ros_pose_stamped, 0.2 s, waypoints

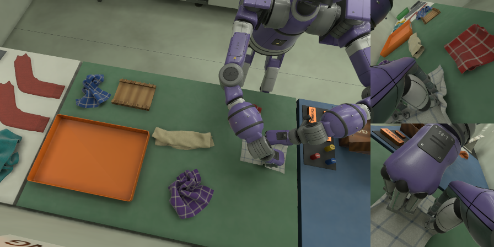R 602 18 49, 0 -1 -100, -6 100 -1, 1, tips 15 36 125, 21 52 126, 3 50 125, -13 47 122. L 519 15 48, 1 -1 -100, -6 100 -1, 1, tips 14 -34 125, 22 -49 125, 4 -51 125, -13 -48 122. Base. Camera 880 -323 971, -37 -6 -93, -19 98 2
right_pose: {position: {x: 0.6023, y: 0.0183, z: 0.0486}, orientation: {x: 0.031, y: -1.000, z: 0.004, w: 0.001}}
right_gripper: {position: 0.0006}
right_thumb: {thumb_x: 0.0155, thumb_y: 0.0358, thumb_z: 0.1251}
right_index: {index_x: 0.0213, index_y: 0.0523, index_z: 0.1262}
right_middle: {middle_x: 0.0034, middle_y: 0.0505, middle_z: 0.1255}
right_ring: {ring_x: -0.0129, ring_y: 0.0468, ring_z: 0.1219}
left_pose: {position: {x: 0.5185, y: 0.0146, z: 0.0476}, orientation: {x: -0.028, y: 1.000, z: -0.003, w: 0.004}}
left_gripper: {position: 0.0007}
left_thumb: {thumb_x: 0.0140, thumb_y: -0.0343, thumb_z: 0.1247}
left_index: {index_x: 0.0215, index_y: -0.0488, index_z: 0.1251}
left_middle: {middle_x: 0.0037, middle_y: -0.0511, middle_z: 0.1248}
left_ring: {ring_x: -0.0131, ring_y: -0.0478, ring_z: 0.1221}
base: {forward: 0.0000, left: 0.0000, turn_left: 0.000}

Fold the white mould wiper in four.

right_pose: {position: {x: 0.6023, y: 0.0183, z: 0.0586}, orientation: {x: 0.031, y: -1.000, z: -0.001, w: 0.000}}
right_gripper: {position: 0.0000}
right_thumb: {thumb_x: 0.0155, thumb_y: 0.0481, thumb_z: 0.1213}
right_index: {index_x: 0.0204, index_y: 0.0438, index_z: 0.1228}
right_middle: {middle_x: 0.0039, middle_y: 0.0477, middle_z: 0.1241}
right_ring: {ring_x: -0.0128, ring_y: 0.0468, ring_z: 0.1219}
left_pose: {position: {x: 0.5185, y: 0.0146, z: 0.0576}, orientation: {x: -0.030, y: 1.000, z: -0.003, w: 0.004}}
left_gripper: {position: 0.0000}
left_thumb: {thumb_x: 0.0160, thumb_y: -0.0454, thumb_z: 0.1214}
left_index: {index_x: 0.0203, index_y: -0.0440, index_z: 0.1234}
left_middle: {middle_x: 0.0039, middle_y: -0.0495, middle_z: 0.1241}
left_ring: {ring_x: -0.0129, ring_y: -0.0467, ring_z: 0.1217}
base: {forward: -0.0006, left: 0.0000, turn_left: 0.000}
